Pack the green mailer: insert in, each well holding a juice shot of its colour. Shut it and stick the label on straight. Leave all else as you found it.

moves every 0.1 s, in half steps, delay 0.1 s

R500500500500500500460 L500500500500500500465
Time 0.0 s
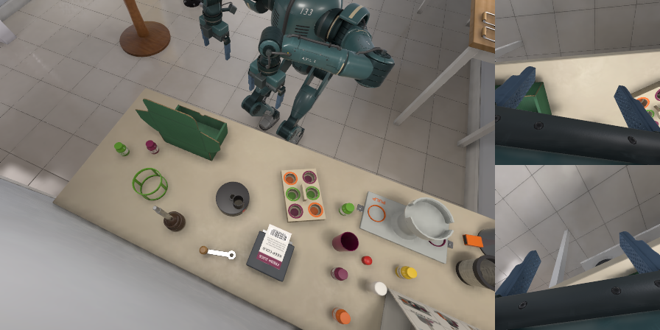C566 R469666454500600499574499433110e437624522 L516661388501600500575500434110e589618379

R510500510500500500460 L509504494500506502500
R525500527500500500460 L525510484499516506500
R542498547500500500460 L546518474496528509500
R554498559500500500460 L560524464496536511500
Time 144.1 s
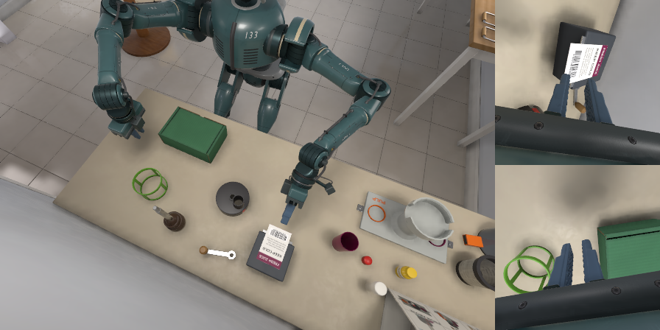C566 R408668355492599510535494594014e400613424 L529677283472570435473429435022e597639372

L491546482
L492544480500500498500
L490532480
L490516478
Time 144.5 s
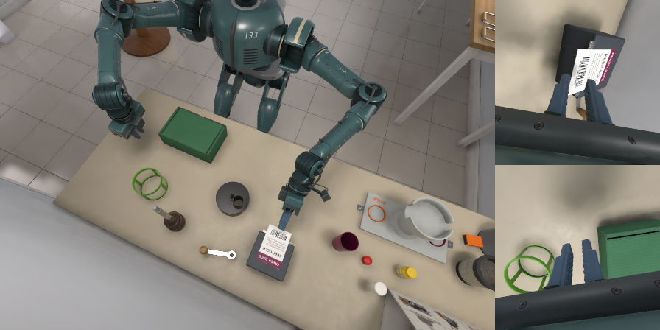C566 R407668355492599510535494594014e400613424 L528686279472571435472430435022e593641369

L490500478
L492492480
L492484486
L496482491
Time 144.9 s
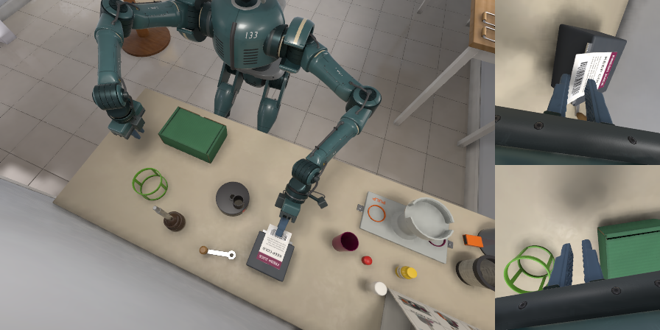C566 R408668355492599510535494594014e400613424 L526686275472571435472430435022e590641367

L497486495
hold
hold
hold
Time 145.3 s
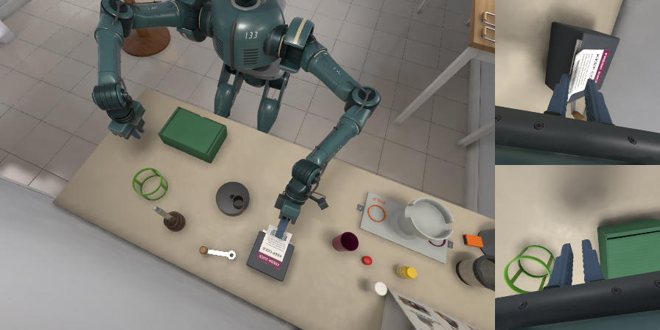C566 R407668355492599510535494594014e400613424 L525683274472571435472429435022e589640367

hold
hold
L502500500
hold
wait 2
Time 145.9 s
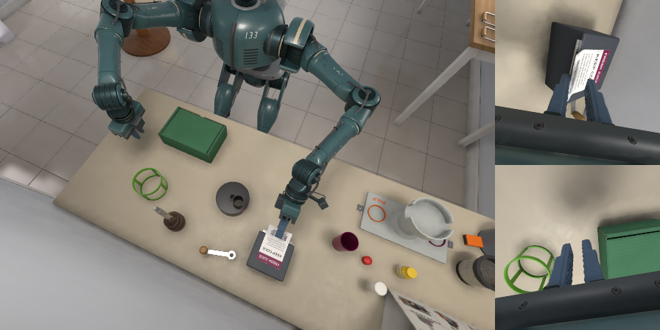C566 R407668355492599510535494594014e400613424 L526683274472571435472429435022e589640367

L500500500500502500494
hold
L502500500500500500494
L500500500500500500494
L500500500500500500495
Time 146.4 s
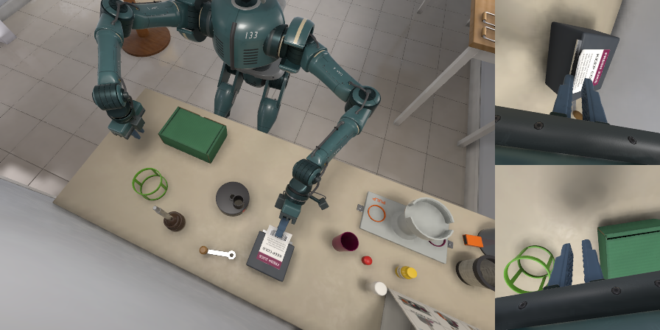C566 R407668355492599510535494594014e400613424 L526683274472571435472429435010e589640367

L500500500500500500497
L500500500500500500497
hold
L498490498
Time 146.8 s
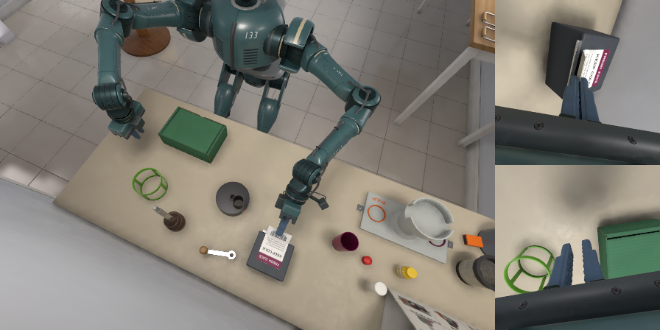C566 R408668355492599510535494594014e400613424 L526683274472571435472429435000e589640367

L496470491
L494450487
L493440482e483476493
L491430484e479470492
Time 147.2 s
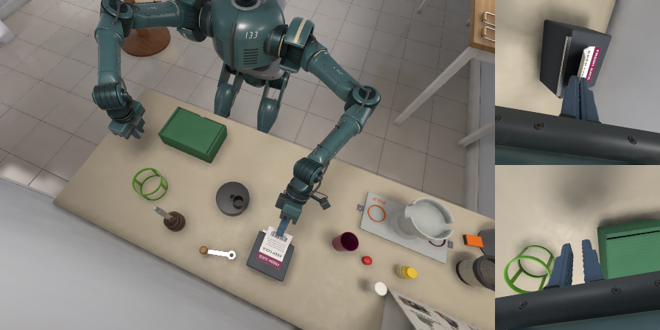C566 R407668355492599510535494594014e400613424 L525676273472571435472430435000e587637366

L490416486e479468494
L478422506
L460440537
L443464565
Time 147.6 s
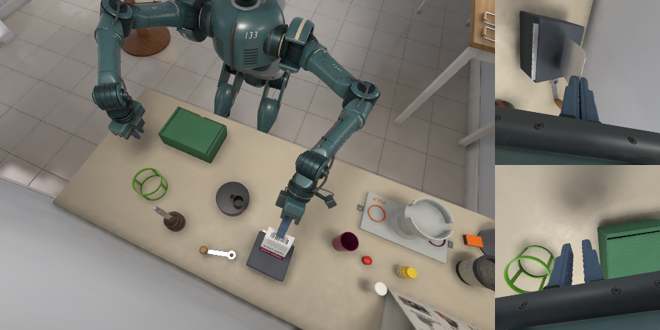C566 R407668355492599510535494594014e400613424 L521661272472571435472429435000e584631365

L438484580
L437498586
L437500586e496484501
L435500585500502500500e492480500
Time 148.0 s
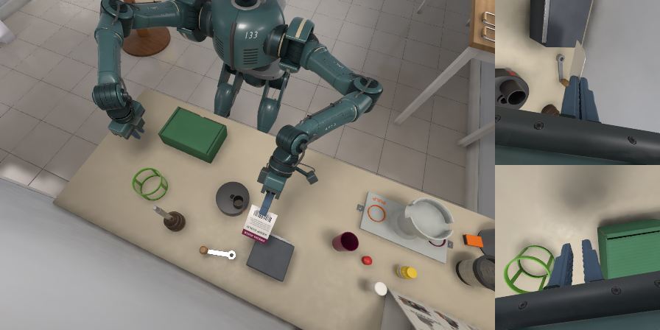C566 R408668355492599510535494594014e400613424 L508657289472571435472429435000e585629366

L435502587
L437502586
L435500585
L437500586
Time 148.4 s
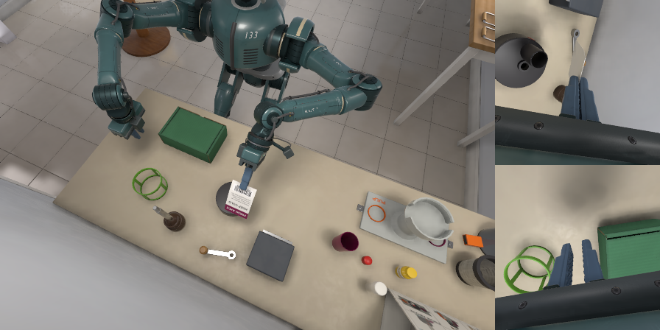C566 R408668355492599510535494594014e400613424 L494657307472570435472429436000e580626365

L435502587
L437502586e449474490
L437502586502502500500e445472492
L437502586e436476492
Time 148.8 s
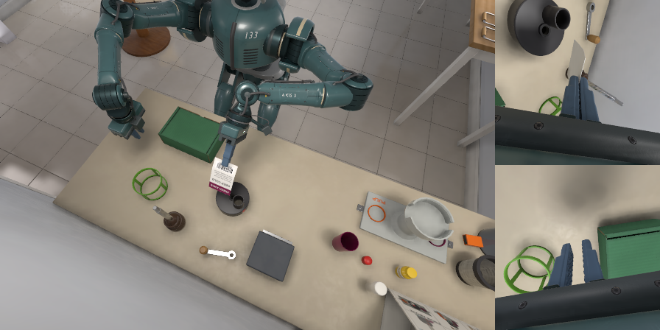C566 R407668355492599510535494594014e400613424 L481657325472570435472429436000e570621362

L435502585e428478493
L437504586e422478495
L437504586e416478500
L437504588500502500500e413478506
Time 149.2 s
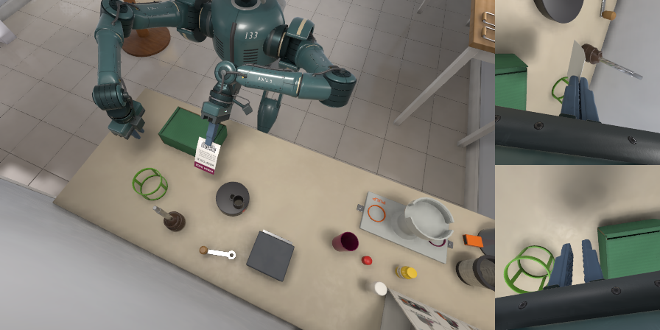C566 R408668355492599510535494594014e400613424 L467658343471571435471429435000e553616361

L437504588
L437504584
L443504577
L454504562
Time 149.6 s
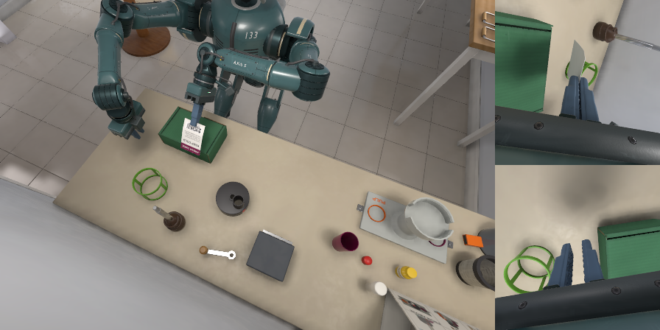C566 R407668355492599510535494594014e400613424 L453659361471570435471429436000e534613364

L467502547
L478502528
hold
hold
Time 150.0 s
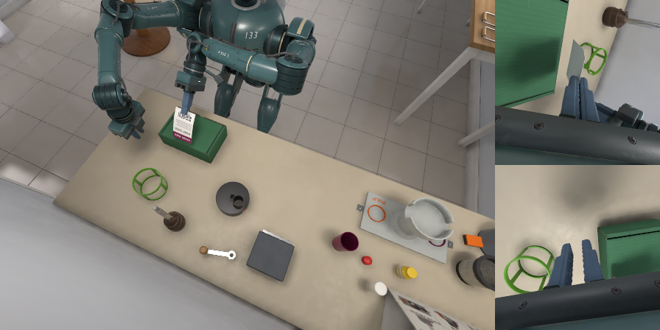C566 R407668355492599510535494594014e400613424 L447659369471570435471429436000e527612366

hold
hold
L496516497
L495532495
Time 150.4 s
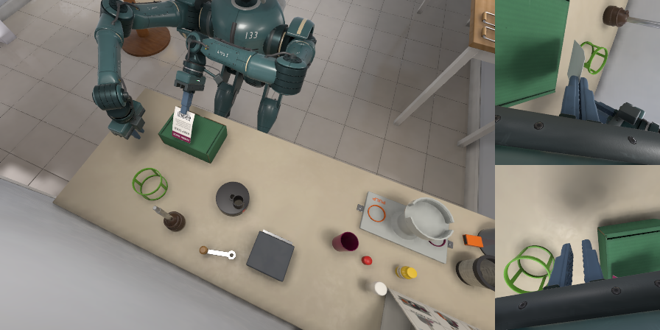C566 R408668355492599510535494594014e400613424 L447659369471570435471429436000e526613366

L499540504
L505536517e490508500
L511532529e489504502
L514530531e487506502
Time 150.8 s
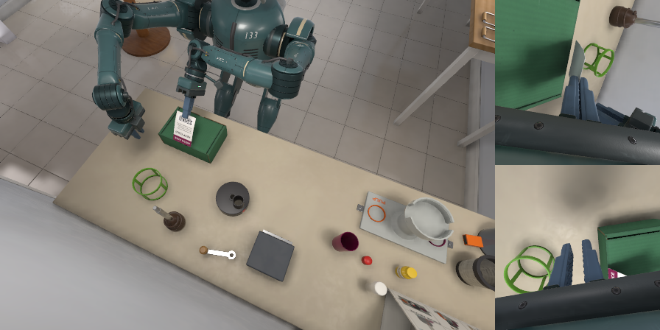C566 R407668355492599510535494594014e400613424 L447667371471570435471429436000e524615366

L515534529e486510501
L513538527
L510536522
L507530516
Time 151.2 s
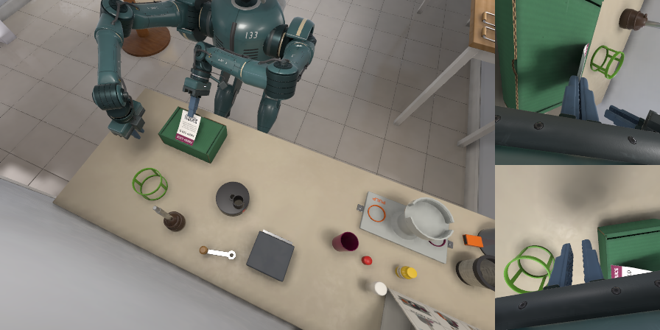C566 R407668355492599510535494594014e400613424 L450675377470570435471429436000e521618366

L504526511
L503526507
L503526505
L503524505
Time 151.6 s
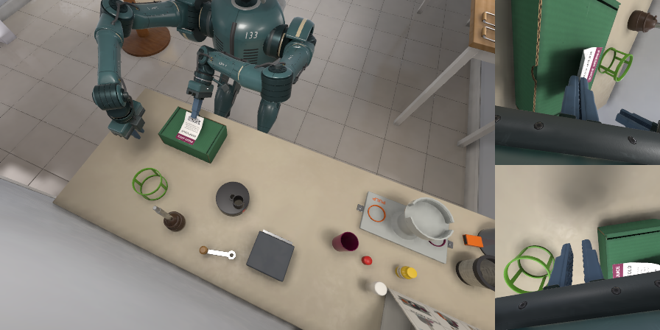C566 R407668355492599510535494594014e400613424 L451680379470570435471429436000e519621366

L502520502
L500516500
L500510500
hold
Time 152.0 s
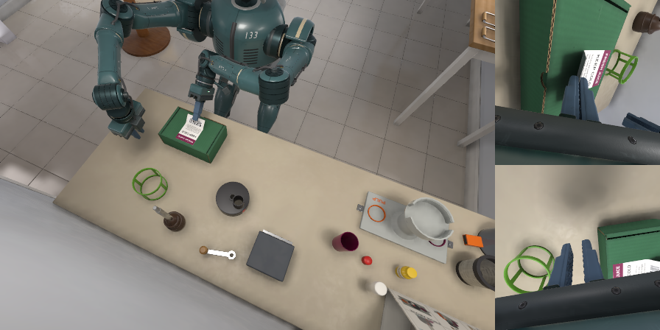C566 R408668355492599510535494594014e400613424 L451683380470570435471429436001e518622366

hold
hold
L500500500500500500500
hold
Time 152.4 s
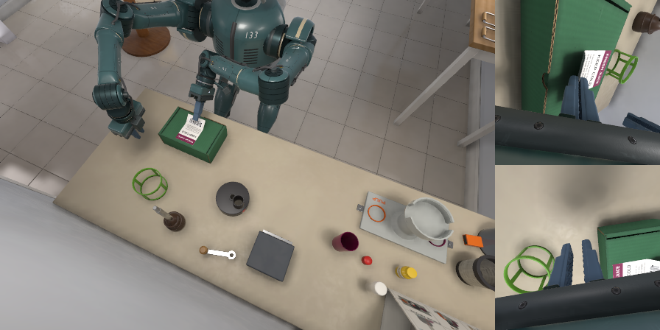C566 R408668355492599510535494594014e400613424 L451684380470570435471428437001e518622366

hold
L500502500
L500500500500500500500
hold
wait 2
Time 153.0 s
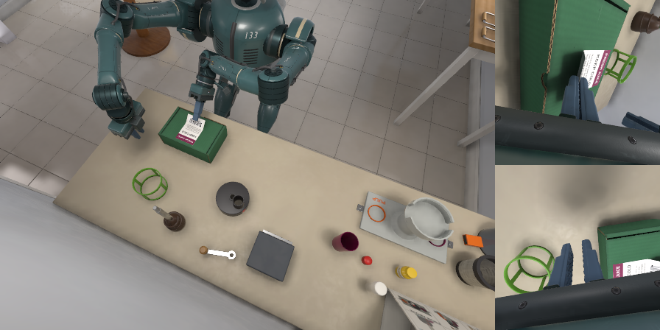C566 R407668355492599510535494594014e400613424 L451684380470569434471428437000e518622366

L500500500500500500512
hold
hold
hold
L502498502502500498500
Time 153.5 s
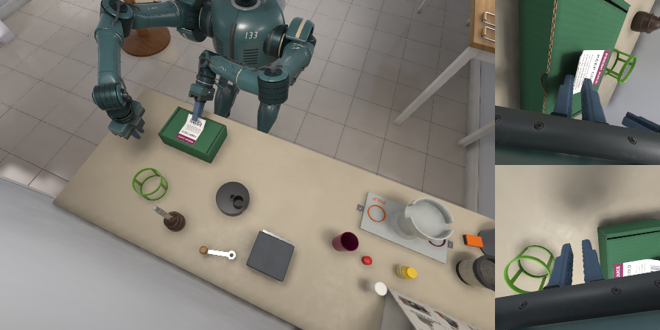C566 R407668355492599510535494594014e400613424 L451684380470569434471428437012e518622366

L506490511504500499500
L509480518
L510470520
L504466511500500498500
